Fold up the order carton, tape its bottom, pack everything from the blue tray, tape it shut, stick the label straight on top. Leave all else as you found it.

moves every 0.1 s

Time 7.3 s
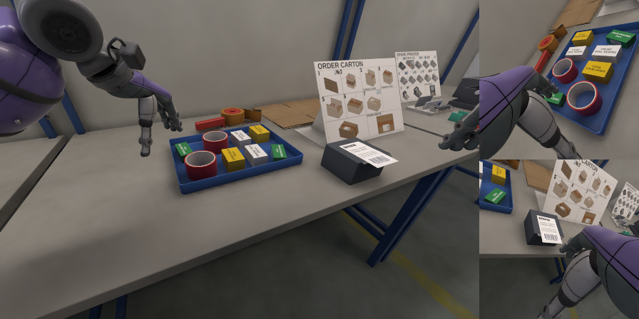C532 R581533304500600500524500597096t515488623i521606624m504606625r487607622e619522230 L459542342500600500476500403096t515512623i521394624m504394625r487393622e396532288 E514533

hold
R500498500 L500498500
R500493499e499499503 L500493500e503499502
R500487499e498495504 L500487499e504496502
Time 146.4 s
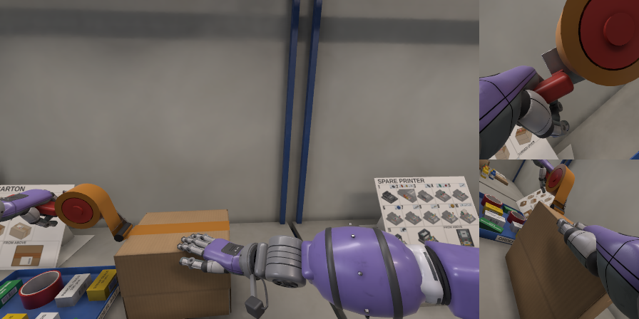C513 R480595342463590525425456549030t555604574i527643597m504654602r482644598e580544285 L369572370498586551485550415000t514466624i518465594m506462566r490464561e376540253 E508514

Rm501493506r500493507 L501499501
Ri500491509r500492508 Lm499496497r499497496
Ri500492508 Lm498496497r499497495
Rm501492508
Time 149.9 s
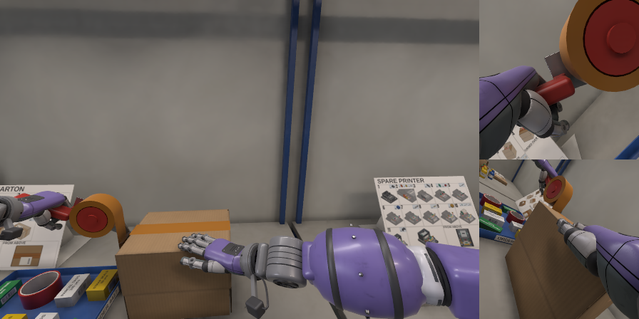C513 R481595342463590525425456549030t555604574i527644597m504654601r482645597e580544285 L372573370478587545482541411000t515465624i518465591m507463567r491465561e376540253 E508514

L502458501498499520500
L505453501498499520500
Rm501493507 L505450501498500515500
L503449501498500510500
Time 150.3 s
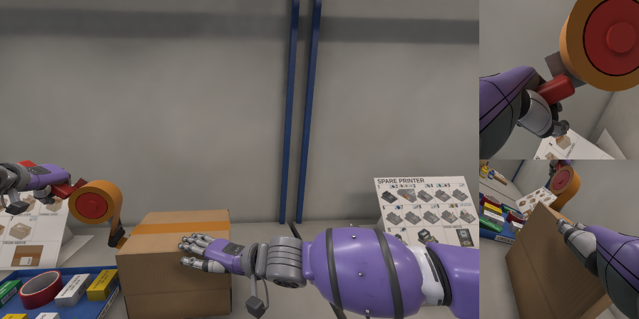C513 R481595342463590525425456549030t555604574i527644597m504654602r482645597e580544285 L372553370454578543472533410000t515465624i518465591m507463567r491465561e377537256 E508514

L501448501498500506500e506484511
Rm501492508 L501449501499500504500m497496497r498496496e507482511
L501468501m496496497
L500491500m496496497
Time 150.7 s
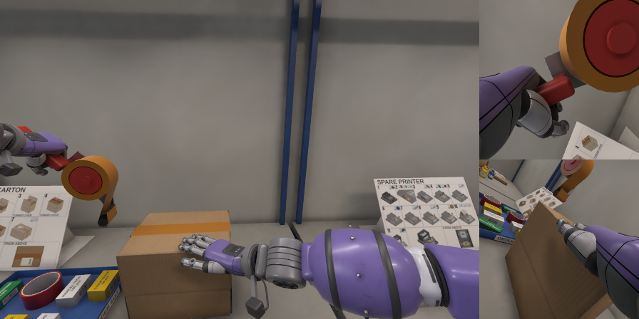C513 R481596342463590525425456549030t555604574i527643597m504653602r482645598e580544286 L372535370448574542469529409000t514465624i518465591m505462568r489464562e379532260 E508514

L499499501i497507491m497496495r500497495
L499500501500500499500i497507490m499497494r501497494
R499510498r500496505 L500500501i497506489m502498493r502497493
R500497498
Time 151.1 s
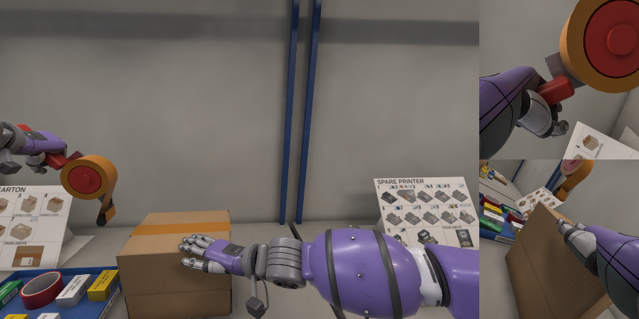C513 R481595342463590525425456549029t555604574i527643597m505653602r482645598e580544286 L372534370447574542469529409000t514465624i517465590m503462567r490464561e380532260 E508514

R501482498496501495500i500492508
R507471499497506496500r500497503
R516464500498511497500i500501500m500501499r500502497 Lm502496496r500496496
R526464501499517499500i500506494m499506494r500504495 Lm503496496
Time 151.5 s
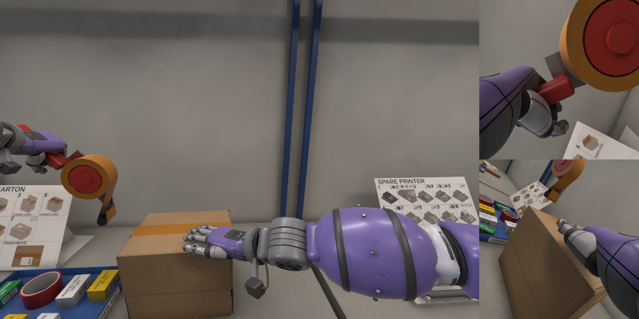C514 R485585342469592524428461557023t555604574i527636604m505647609r483641602e583536284 L372535370447574542469529409000t514465624i517465589m505462567r490464561e380531260 E508514

R532464502500521500500i500506493m499506494e522492487 Lm503496496
R536465503500524500500i500505495m499504496e519487487 Lm503497494r500497495
R533467503500522499500m500502498 Lr500497494
R520479502500513499500 Lm501498492r500498493
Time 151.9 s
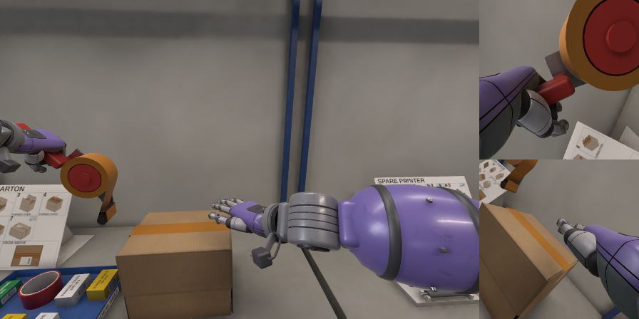C514 R499569343479592533450460577030t555604574i527644597m504653602r483644598e591530278 L372534370447574542469529409000t514464624i517465589m507462567r490464562e380531260 E508514

R507494501500505500500
hold
hold
hold
B500501500
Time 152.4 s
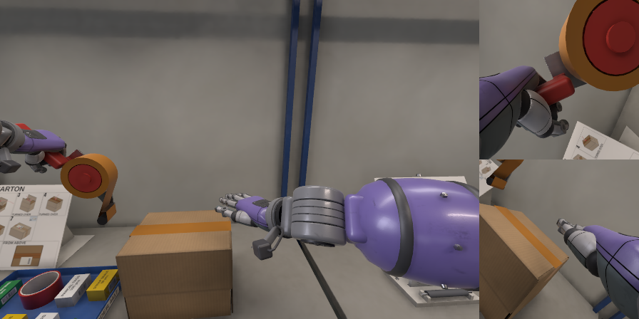C514 R501567343480592534454460579030t555604574i527644597m504653602r483644598e592530278 L372534370447574542469529409000t514464624i517465589m506462567r490465561e380531260 E508514

B500503501
B501506501
B502509502
B502511502
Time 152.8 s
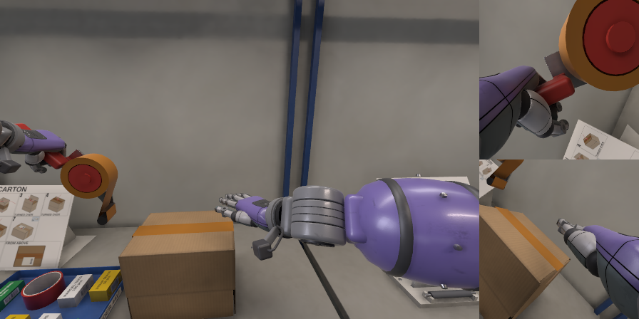C513 R501567343480592534453460579030t555604574i527644597m504653602r483644598e591530278 L372534370447574542469529409000t514464624i517465589m506462567r490465561e380531260 E508514

B502513503
B502515504
B503518504
B504520504
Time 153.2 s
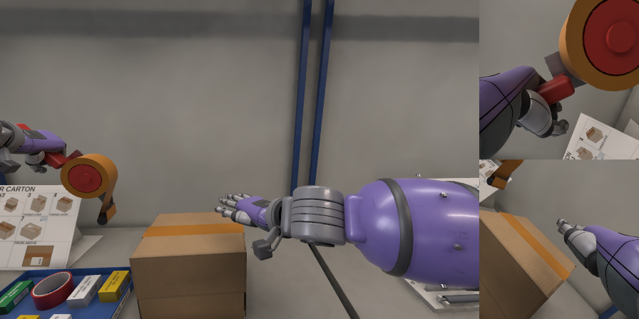C513 R501567344480592534453460579030t555604574i527644597m504653602r483644598e591530278 L372534370447574542469529409000t514464624i517465589m506462567r490465561e380531260 E508514

B504523505
B504524506
B504526506
B504528506
